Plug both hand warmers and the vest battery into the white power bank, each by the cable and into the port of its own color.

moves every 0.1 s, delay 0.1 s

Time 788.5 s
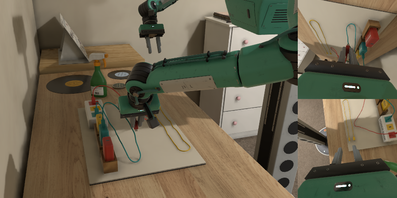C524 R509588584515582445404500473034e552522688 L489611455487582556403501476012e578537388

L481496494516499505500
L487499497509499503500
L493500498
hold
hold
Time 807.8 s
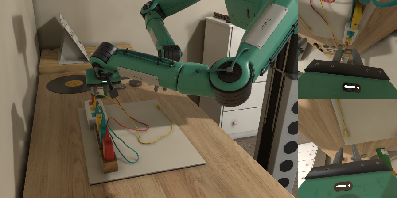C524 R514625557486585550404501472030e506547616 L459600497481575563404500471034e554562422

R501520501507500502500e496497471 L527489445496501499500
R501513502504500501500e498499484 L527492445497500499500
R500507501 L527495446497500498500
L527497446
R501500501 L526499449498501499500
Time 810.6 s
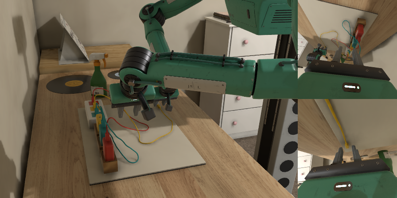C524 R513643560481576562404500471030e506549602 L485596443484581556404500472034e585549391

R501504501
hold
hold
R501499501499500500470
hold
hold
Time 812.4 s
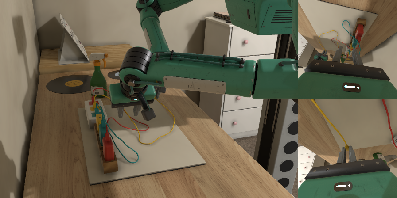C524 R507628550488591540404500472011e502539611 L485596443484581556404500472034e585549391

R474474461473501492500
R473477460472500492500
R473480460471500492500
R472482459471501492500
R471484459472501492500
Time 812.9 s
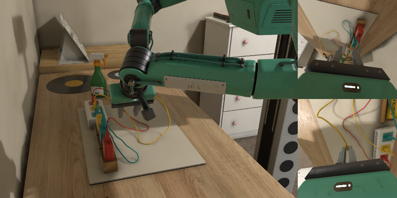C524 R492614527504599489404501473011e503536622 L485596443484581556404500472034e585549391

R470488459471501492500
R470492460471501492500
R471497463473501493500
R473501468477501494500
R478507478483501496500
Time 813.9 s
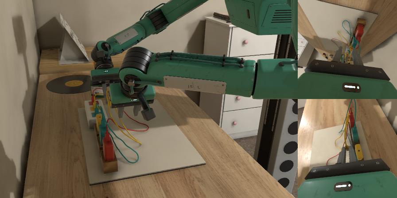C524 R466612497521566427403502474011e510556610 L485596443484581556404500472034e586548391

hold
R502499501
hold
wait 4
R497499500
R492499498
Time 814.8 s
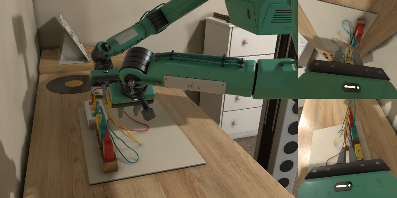C524 R466613497521566428403502474011e510556610 L485596443484581556404500472034e586548391

R487499497
R484500496
R485502496
R488504497
R493506499
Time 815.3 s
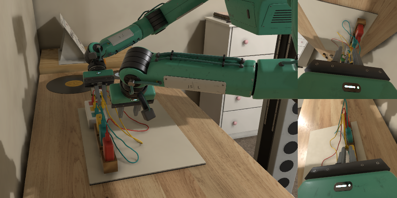C524 R460613495521566428403502474011e509555602 L485596443484581556404500472034e586548391

R497507500
R499507501
R500507501
R501507501
R502506501
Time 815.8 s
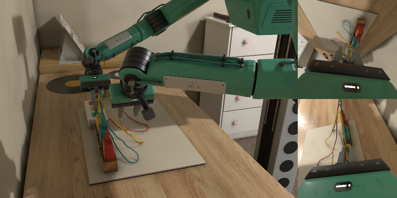C524 R456618494521566428403502474011e509556597 L485596443484581556404500472034e586548391

R501507502
R501508502
R501509501
R501511501
R502513501
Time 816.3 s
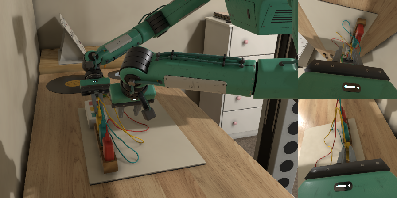C524 R456621494521565427403501474011e510557595 L486595443484582556404500472034e585548391

R501513501
R502514501
R502514501
hold
hold
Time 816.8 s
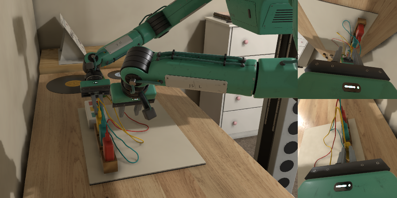C524 R456622495521564426403501474011e511558593 L486595443484582556404500472034e585549391

R502509501
R502504501
R502501501
R502498501
R502497501
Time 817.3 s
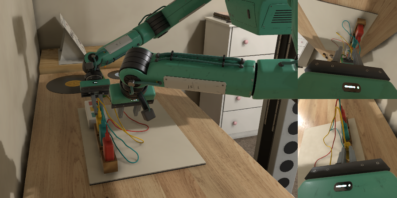C524 R456622494521565427403502474011e511557595 L485596443484581556404500472034e585549391

hold
hold
hold
R501499501500500500519
hold
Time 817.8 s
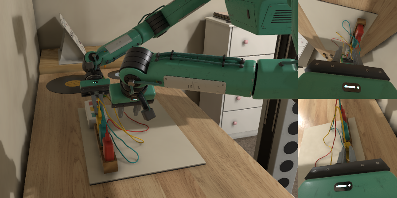C524 R457622494520566428403502474011e510557595 L485596443484581556404500472034e586548391

R501498504
R500495507
R498490512
R497483517
R500472523
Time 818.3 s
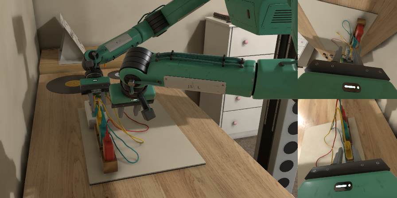C524 R456620497520566428403502474030e510556598 L485596443484581556404500472034e586548391

R504461527
R508454527
R511453523
R512458519
R511465515
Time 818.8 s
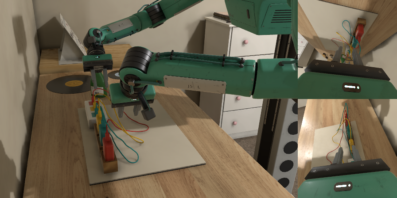C524 R458599510520566428403501475030e508549619 L485596443484581556404500472034e586548391

R508476510
R505485506
R503492503
R501497502
hold
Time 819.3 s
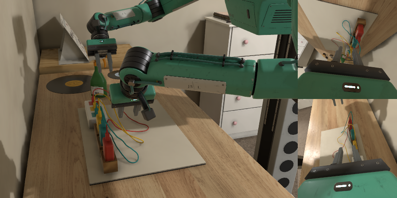C524 R461587514520566428403502474030e508545627 L485596443484581556404500472034e586548391

hold
hold
hold
hold
hold
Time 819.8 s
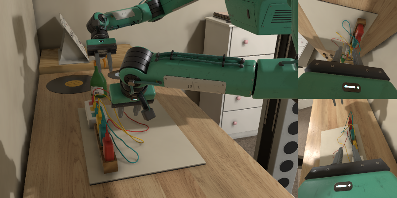C524 R461588514521566428403502474030e508545627 L485596443484581556404500472034e586548391

hold
hold
hold
hold
hold
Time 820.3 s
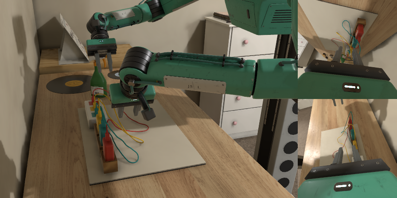C524 R461588514521566428403502474030e508545627 L485596443484581556404500472034e586548391

done
